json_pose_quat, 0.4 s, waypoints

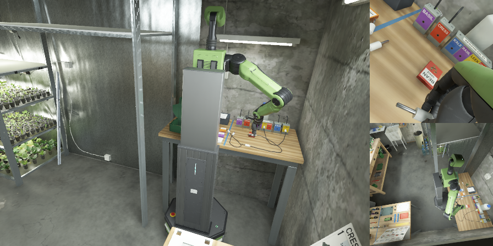R 215 -354 957, -7 -9 -99, 100 3 -8, 9, tips 15 32 125, 23 56 125, 8 55 126, -10 41 58. Base. Camera -1387 -258 1688, 88 25 -40, 29 -96 4
{"arm": {"position": [0.215, -0.354, 0.957], "rotation": [0.003, 0.693, 0.718, -0.057], "gripper": 0.009, "thumb": [0.015, 0.032, 0.125], "index": [0.023, 0.056, 0.125], "middle": [0.008, 0.055, 0.126], "ring": [-0.010, 0.041, 0.058]}, "base": [0.000, 0.000, 0.000]}

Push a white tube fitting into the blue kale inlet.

{"arm": {"position": [0.255, -0.395, 0.957], "rotation": [0.018, 0.795, 0.603, -0.070], "gripper": 0.000, "thumb": [0.016, 0.053, 0.118], "index": [0.022, 0.045, 0.121], "middle": [0.006, 0.044, 0.120], "ring": [-0.010, 0.042, 0.056]}}
